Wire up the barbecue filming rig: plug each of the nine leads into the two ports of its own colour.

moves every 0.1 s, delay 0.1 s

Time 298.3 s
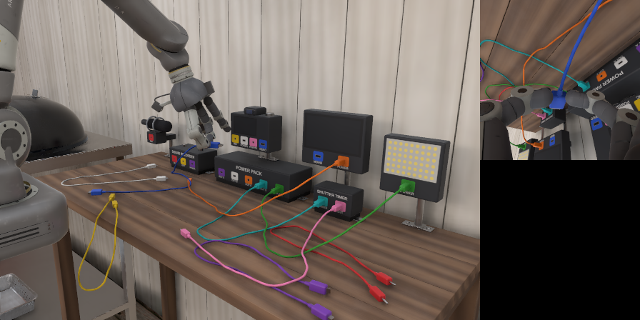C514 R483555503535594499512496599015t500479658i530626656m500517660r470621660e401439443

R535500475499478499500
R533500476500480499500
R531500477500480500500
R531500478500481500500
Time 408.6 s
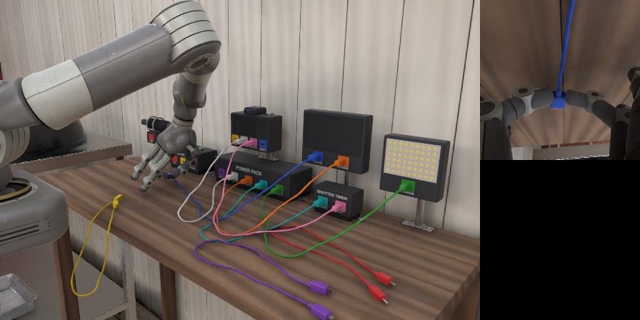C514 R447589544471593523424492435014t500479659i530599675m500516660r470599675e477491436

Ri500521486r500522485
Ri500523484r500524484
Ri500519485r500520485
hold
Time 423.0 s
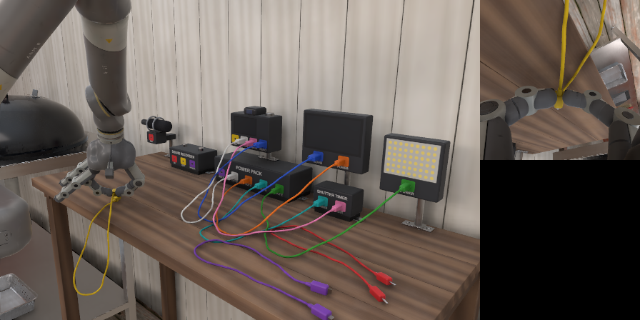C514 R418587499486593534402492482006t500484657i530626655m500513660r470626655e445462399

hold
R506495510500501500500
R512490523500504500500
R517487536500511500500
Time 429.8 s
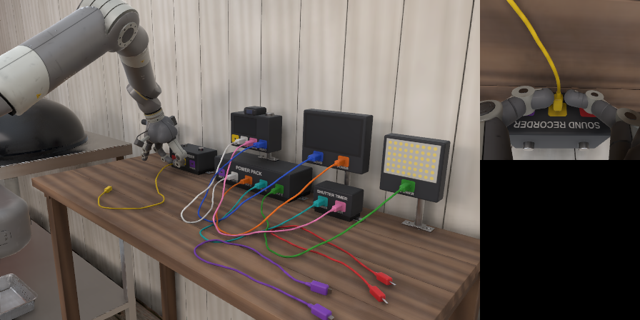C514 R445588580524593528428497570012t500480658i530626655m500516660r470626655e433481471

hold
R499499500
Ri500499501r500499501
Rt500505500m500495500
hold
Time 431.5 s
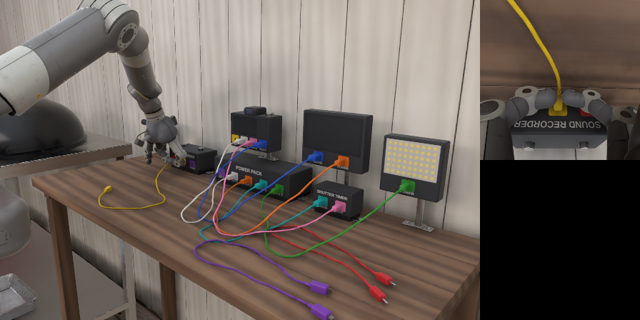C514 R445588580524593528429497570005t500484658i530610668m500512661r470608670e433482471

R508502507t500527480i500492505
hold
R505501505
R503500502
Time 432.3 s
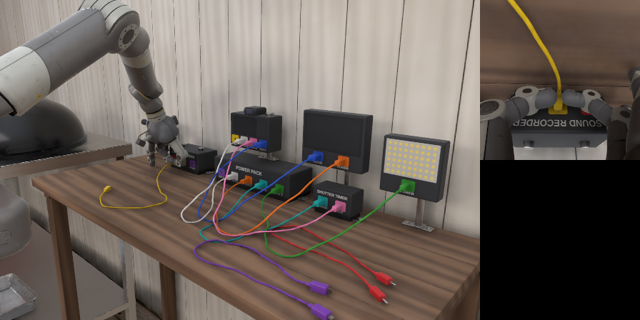C514 R446588581524593528428497570005t500484659i530599675m500512661r470603673e433482471

R500500499t500508496m500487494r500501499
R496498495t500499500m500501500r500499500e502497496
R492494488t500498500m500502500r500499501
R489483474t500496500m500504500r500496502
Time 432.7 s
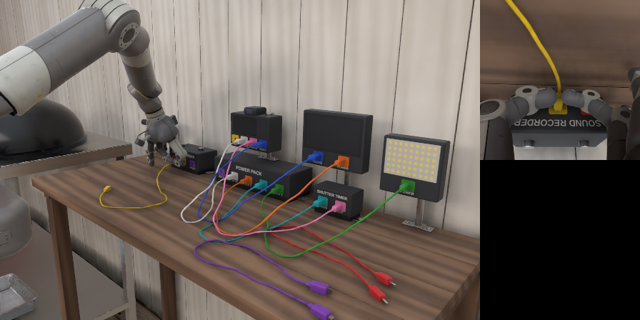C514 R445587579524593528428497570004t500484659i530599675m500512661r470603673e433481471

R491472462t500491500i500509494m500510500r500506496
R505473453t500493499i500515491m500508499r500514490
R519481448t500496499i500520487m500505499r500515490
R525485447i500514490r500514489e507475453
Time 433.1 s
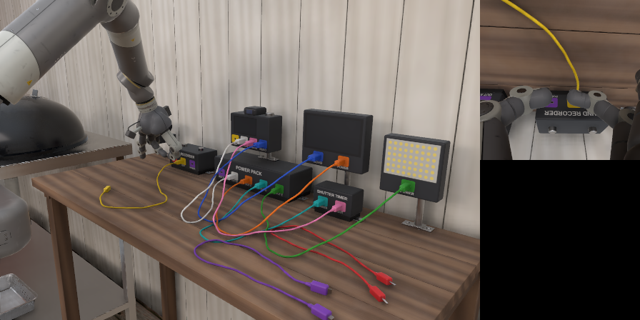C514 R444577562524593529428497570020t500477658i530611668m500520661r470611668e432468457

R526486447i500507494r500510492
R527486447i500505496r500507494
R527487447499502500500i500505496r500504496
R527489447499505501500r500502498
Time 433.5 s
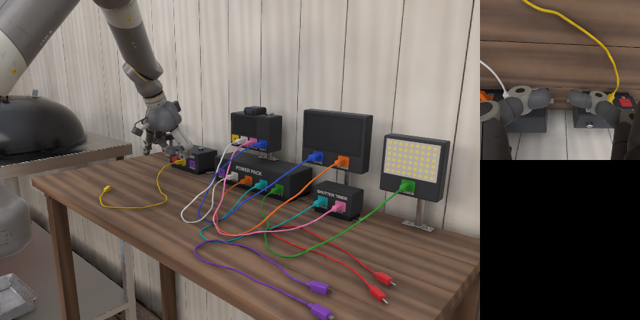C514 R456571538524593529428497570021t500476658i530619662m500521660r470623658e433457436

R527491447499508501500i500505496e491485462
R528494447500513501500
R528497447500517501500
R528498447500518501500
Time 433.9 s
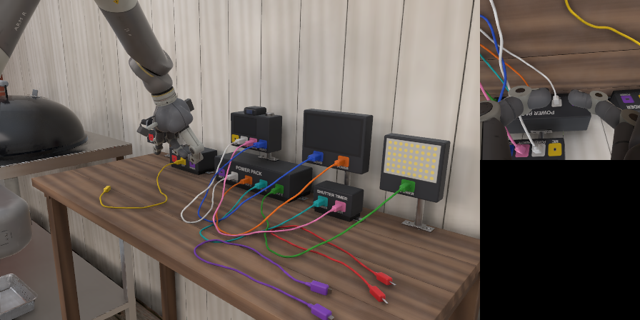C514 R467567514527593525440496580021t500476658i530623658m500521660r470625657e427449419

R528499447501518501500i500502498
R528500446501519501500
R527500446500519501500e486493485
R526502447500519501500i500503497e489495487
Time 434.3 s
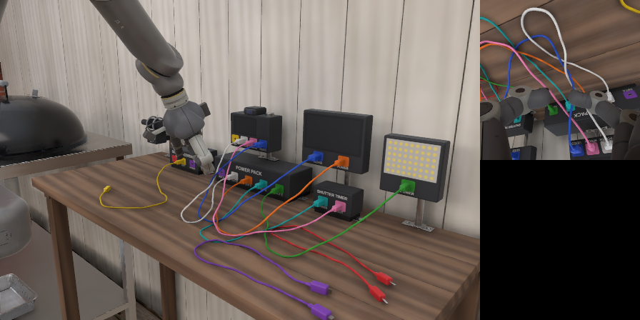C514 R480567490532593519465493594021t500476658i530623659m500521660r470625657e418443411

R527503447501519500500e490496489
R527504448501519500500
R527505447500519500500
R527505447500518500500
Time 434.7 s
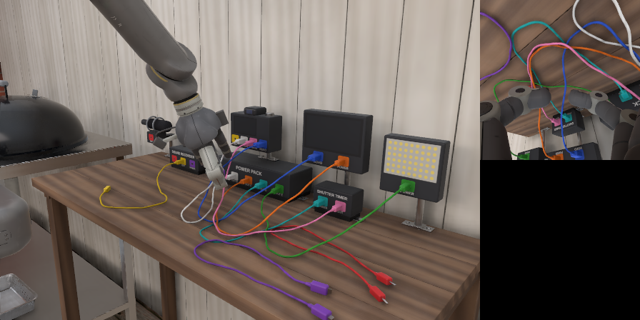C514 R490568469535593511491491599021t500476658i530623659m500521660r470625657e414442405

R527505447501518500500
R527505447501519500500
R527505447501519499500
R527505447500519499500e509505488
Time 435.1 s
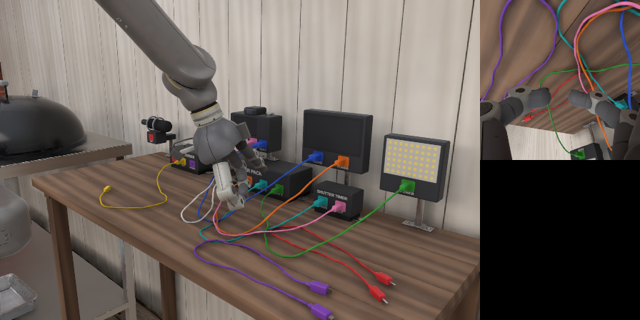C514 R503571442537593502523489597021t500476658i530623659m500521660r470625657e414442401

R527506447500519499500
R527507447501518499500
R527507448501518499500
R527508448501519499500
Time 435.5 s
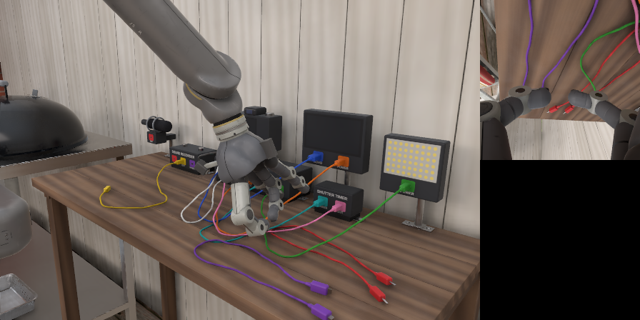C514 R515574418537593493549487586021t500476658i530623659m500521660r470625657e419445395

R527510448500518499500
R526511448500518499500e520514486
R524513452500517499500
R516519469500511499500
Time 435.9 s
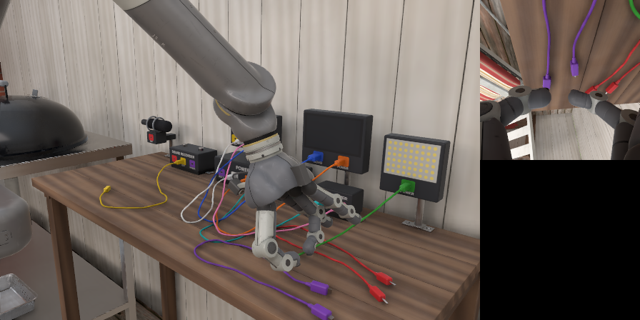C514 R527579394534593484572486568021t500476658i530623659m500521660r470625657e428451389

R507521489500504499500
R501513499
hold
hold
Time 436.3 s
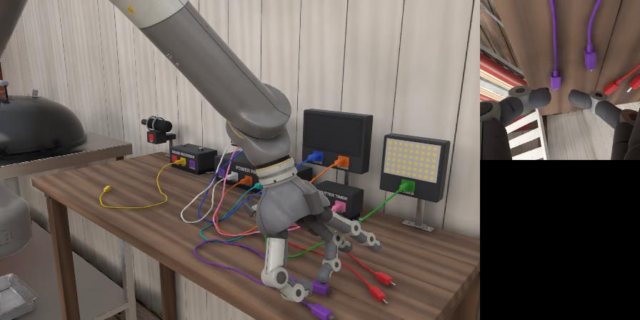C514 R530586388533593482576485563021t500476658i530622659m500521660r470625657e434455387

hold
R500500501
hold
R500504500
R500511500
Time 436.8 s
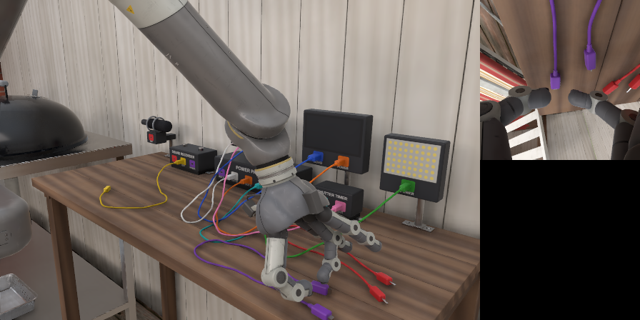C514 R530586389533592482576485564021t500476658i530622659m500521660r470625657e434455387

R499516500499501500500
R499517500
R500514501
R500510500
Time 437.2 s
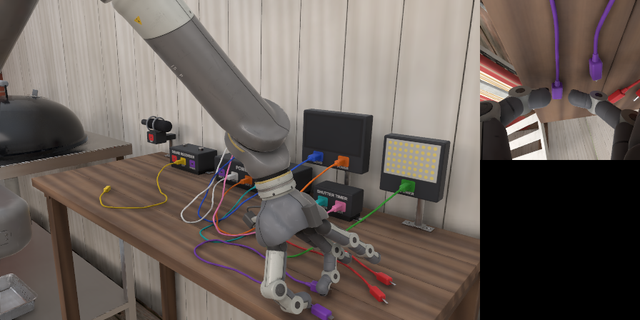C514 R529592389533592481576486563021t500476658i530622659m500521660r470625657e438458389

R500506500
hold
hold
Rt500504501i500502498m500495500
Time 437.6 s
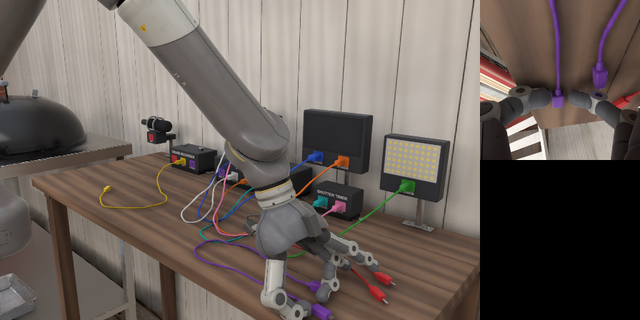C514 R529595389533592480576486563021t500477658i530622659m500521660r470625657e440459389

Rt500505501
Rt500505500m500495500
Rt500504500m500495500
Rt500499499m500499499
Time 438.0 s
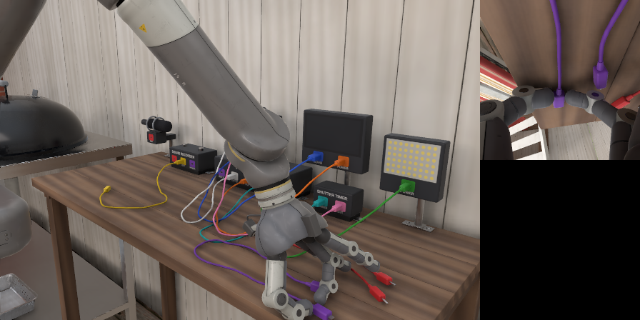C514 R529595388533592480576486563013t500481658i530622660m500517661r470625657e440459389

Rt500508494i500501499m500484490r500496503
R500501500t500518488i500498502m500470478r500493506
Rt500521486i500494505m500467475r500493506
R500500500t500519488i500492506m500472481r500492506
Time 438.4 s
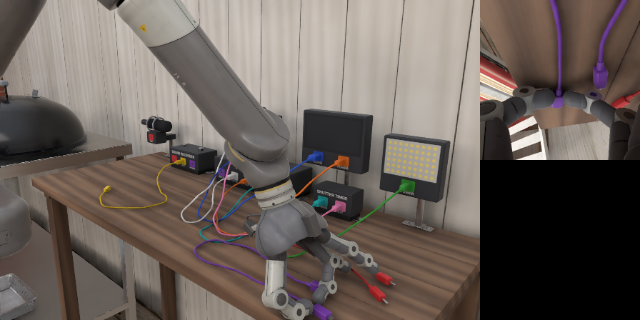C514 R529594388533592480576486563009t500481658i530620662m500514658r470620661e440459389

R500496500t500521485i500491507m500470478r500492506
R500491500t500524483i500493505m500467475r500492506
R500482500t500524482i500494504r500492505
R500476501t500526482i500497502m500465474r500492505
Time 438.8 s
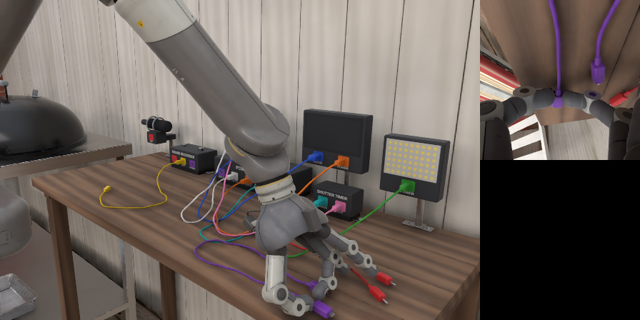C514 R529592388533592480576486563009t500481658i530610669m500513658r470611668e438458389

R500483501t500526481i500497502r500492505
R500495500i500497502r500492505
Rm500464472r500492504
hold
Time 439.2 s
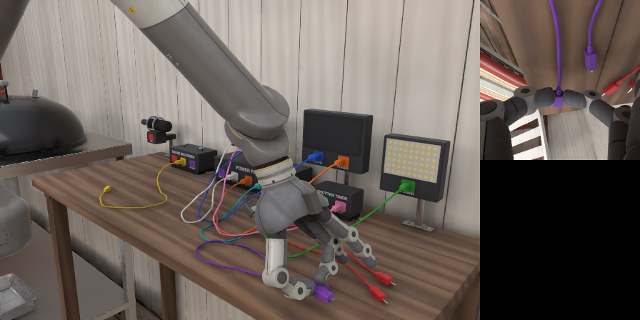C514 R529586389533592480576486563008t500482659i530606671m500513660r470601674e435455389

Ri500509493r500509494
Ri500516488r500524484
Ri500517487r500524484
Ri500514489r500517488
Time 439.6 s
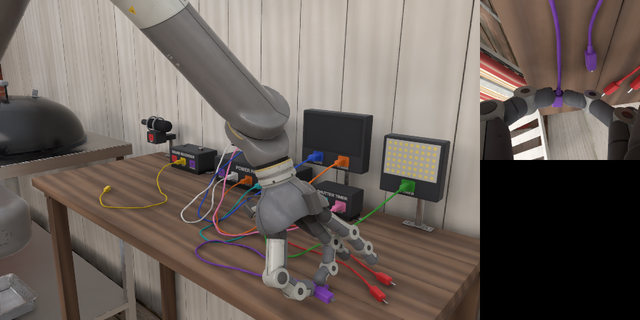C514 R529586389533592480576486563008t500482659i530616664m500513660r470613666e435455389

Rr500509493
hold
hold
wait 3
R491493508500499501500e492494499
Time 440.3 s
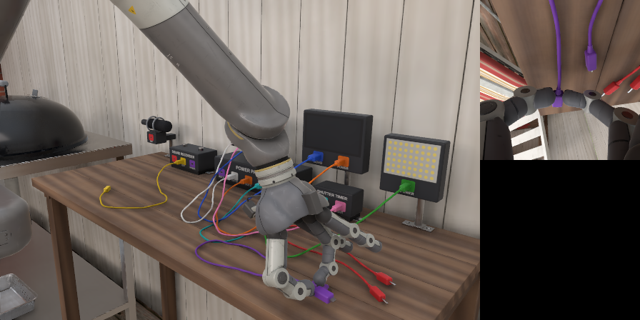C514 R529586389533592480576486563008t500482659i530625657m500513660r470626656e435455389

R480485518500497501500
R469479527500493500500
R463477534500489501500
R460478537500487502500
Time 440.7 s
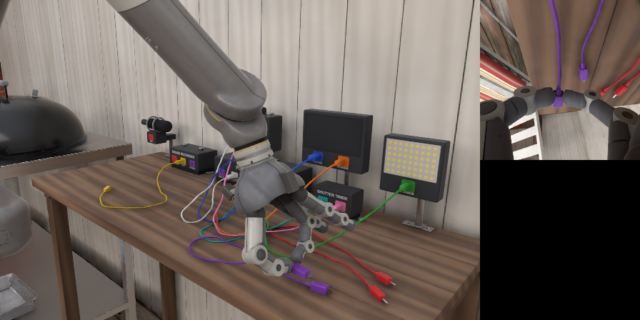C514 R519579398534592483571486569008t500482659i530625657m500513660r470626656e427450391

R459480539501486502500
R459483540501486502500
R459485541501487503500
R459488542501487503500
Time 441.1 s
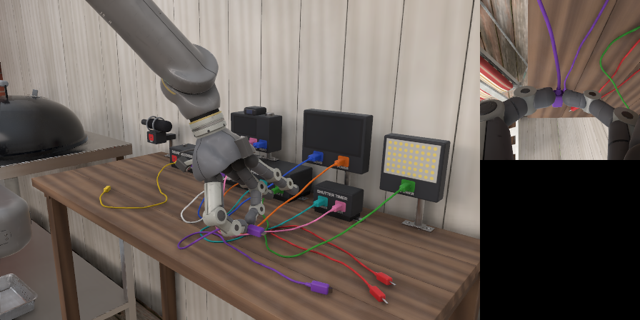C514 R501570416535593491555487582008t500482659i530625657m500513660r470626656e409440399

R459491543501486503500
R458494543501486504500
R459495544501486504500
R459496544501486503500
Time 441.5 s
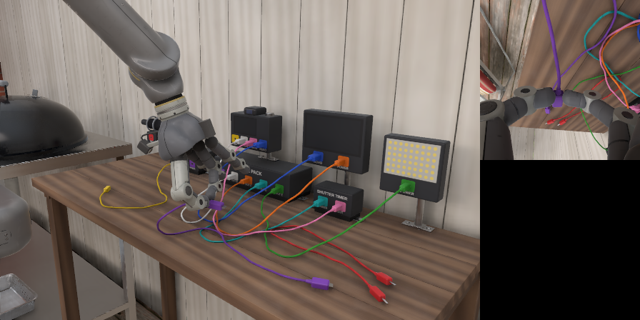C514 R483567435533594498537489592008t500482659i530625657m500513660r470626656e393436408

R458497543501487503500e465499523
R457497543501487503500e465501520
R457497542500486503500e466502514
R456497542500486502500e468503508
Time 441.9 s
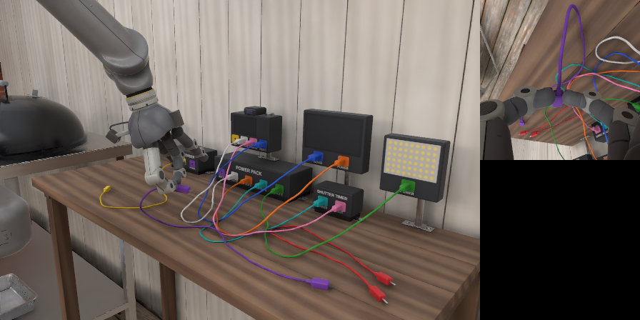C514 R464565454530595504518490598008t500482659i530625657m500513660r470626656e377435418

R456497541501487502500e471503503
R455497541501486502500e473504500
R455498541500486501500e478503496
R456499542500486500500e493500489
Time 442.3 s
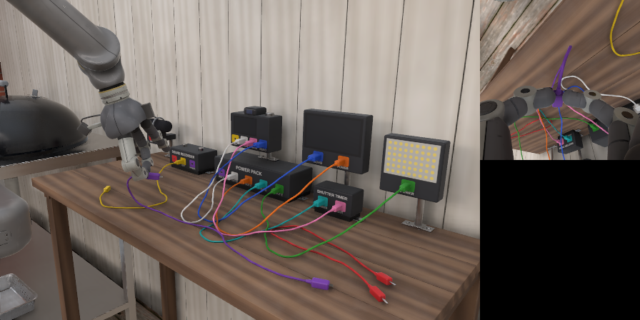C514 R445564472527596509498491600008t500482659i530625657m500513660r470626656e362437421

R459500544501487500500e512496486
R466502542501488500500e524495491
R473503540501489500500e534495498
R478504536500491499500e541496501
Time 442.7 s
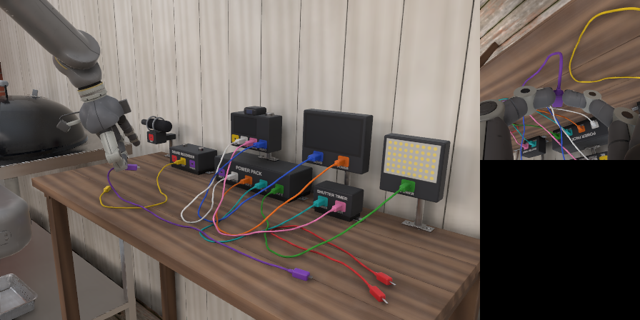C514 R428564490527595514479492597008t500482659i530625657m500513660r470626656e364437418

R486504528500493499500
R491503522501495500500
R493503520502495500500
R493503520502495500500
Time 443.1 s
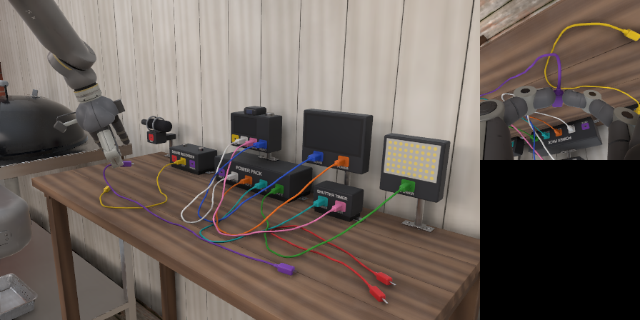C514 R422566502526595516469492595008t500482659i530625657m500513660r470626656e384436417

R492504519501495499500e538507508
R493504522500494499500e540510513
R494506530500493499500e539514522
R492508537501492498500e533516529
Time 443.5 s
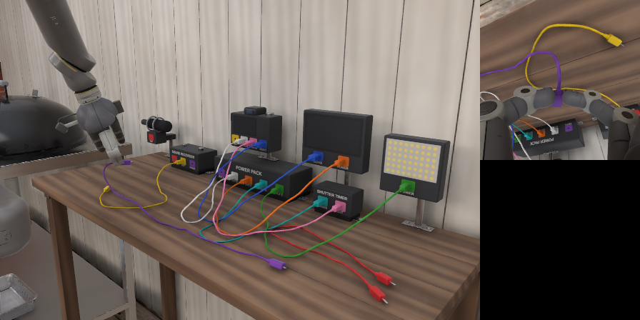C514 R419567512526595519461492592008t500482659i530625657m500513660r470626656e403439421

R494510542501490498500
R501511549501489498500
R511513553501488497500
R522513552502486497500
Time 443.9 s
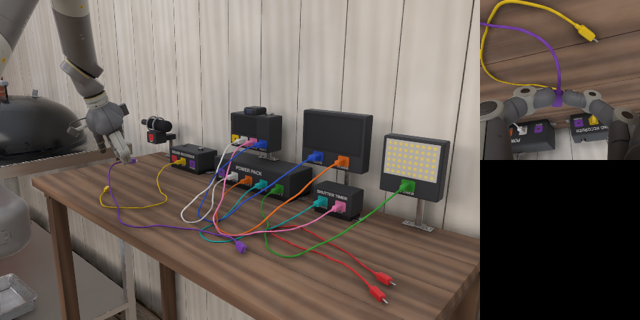C514 R418571529525594523449493586008t500482659i530625657m500513660r470626656e418448436

R533511546502486498500e530528523
R543511539502487499500e532529515
R545516536502488499500e530530514
R543522534501492499500e527534518
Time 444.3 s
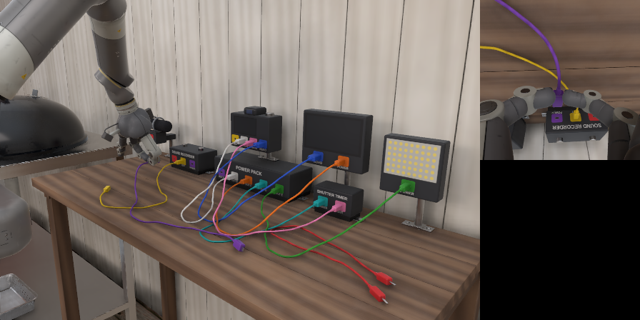C514 R434579552522593529431494572008t500482659i530625657m500513660r470626656e431461448

R536523531501496500500
R528515524501498500500
R518505516
hold
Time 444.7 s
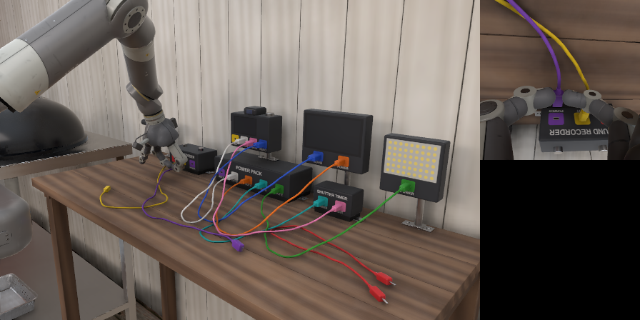C514 R448587564520593530427494568008t500482659i530625657m500513660r470626656e440475456

hold
hold
R501499500
R504499504501500500500
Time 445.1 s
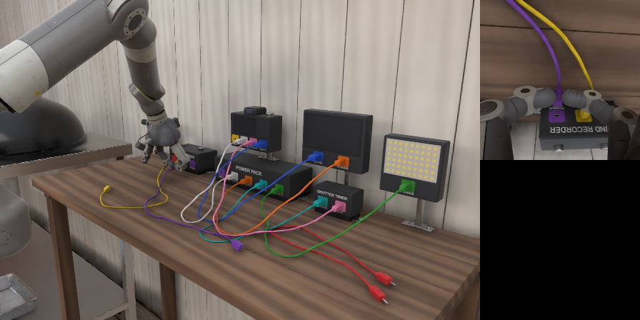C514 R448587565520593531427494568008t500482659i530625657m500513660r470626656e441476457

R509499511502500500500
R512499513502500500500
R510500511
R507499507
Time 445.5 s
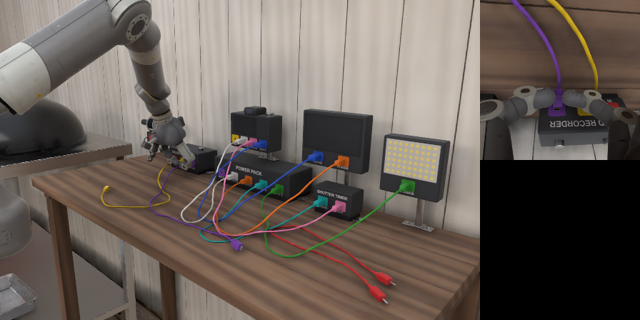C514 R453587569520592533427492568008t500482659i530625657m500513660r470626656e442478458

R504499505
R504500503
R503500503
hold
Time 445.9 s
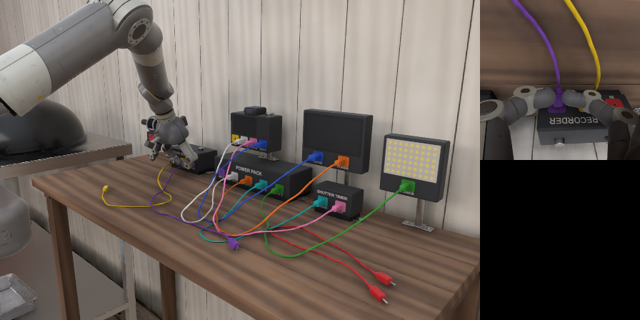C514 R454586571520592533427492568008t500482659i530625657m500513660r470626656e442480459

R503500503
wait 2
R500500499
R496500495
R487500486
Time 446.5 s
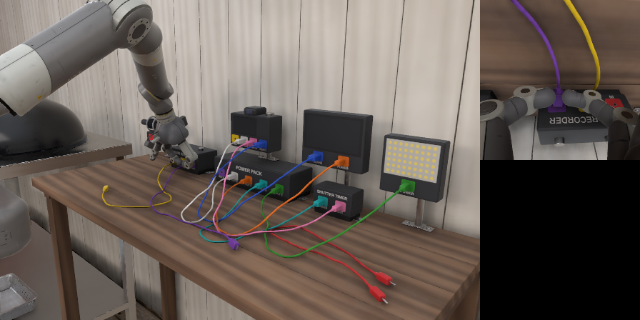C514 R454586571521592533427492568008t500482659i530625657m500513660r470626656e442479459

R482499481e498487489
R488499488e500493492
R498501497e501499498
Re501501500
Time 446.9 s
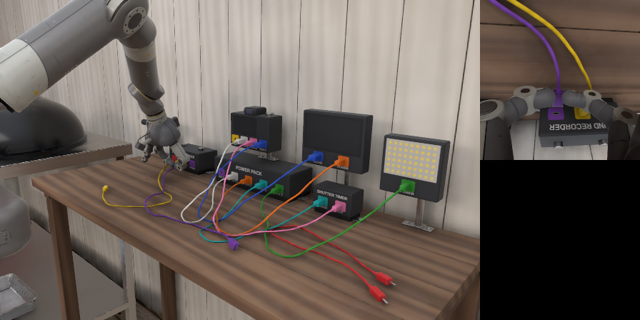C514 R448586565521592533427492568008t500482659i530625657m500513660r470626656e441475456

hold
R500499500
hold
R499499499500499501500
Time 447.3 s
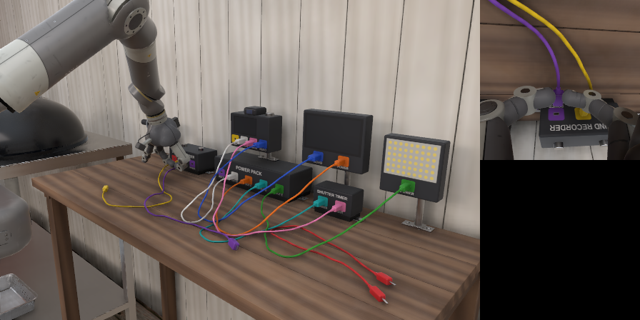C514 R449587565521592533427492568008t500482659i530625657m500513660r470626656e441475456

R494494495500497500500
R489489490500494500500
R482488487500484500500
R478491485499474500500
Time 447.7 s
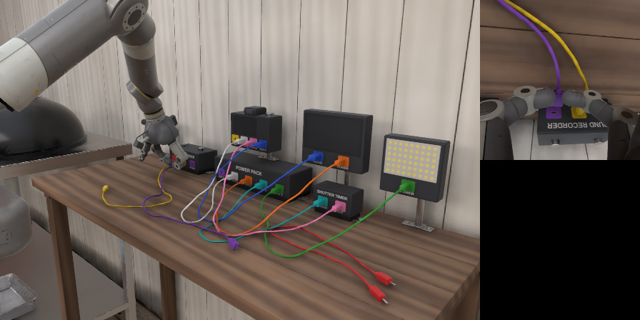C514 R446584563519592534424492564008t500482659i530625657m500513660r470626656e441473453

R476495486499469501500
R473498489499468501500
R471502492499468501500e521517488
R471505494499469501500e521523494
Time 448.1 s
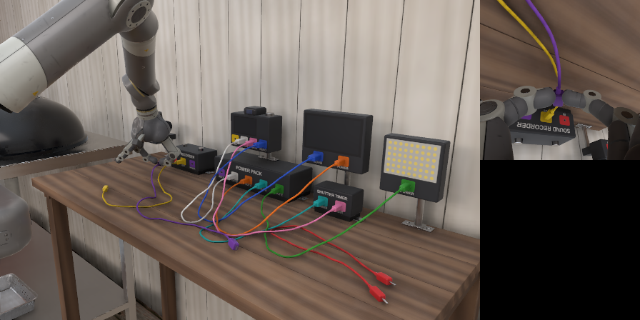C514 R435581558503593538404493525008t500482659i530625657m500513660r470626656e447473444

R472509497499469501500e519525500
R473512499500469500500e516527506
R474516502500470500500
R477519503499473500500
